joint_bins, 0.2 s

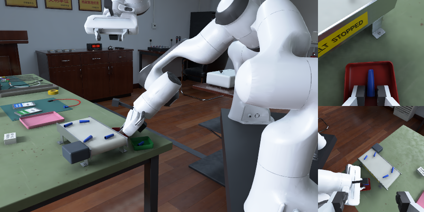R joints 37 15 -15 99 60 67 78, 613 29 361, -13 77 -63, 99 17 0, 70. L joints -95 -56 138 108 144 -13 109, 554 82 20, 66 14 -73, 21 -98 0, 16. Camera 246 930 402, 18 -94 -30, -98 -20 2

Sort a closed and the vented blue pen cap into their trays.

128 128 128 128 128 128 128 224 128 128 128 128 128 128 128 79
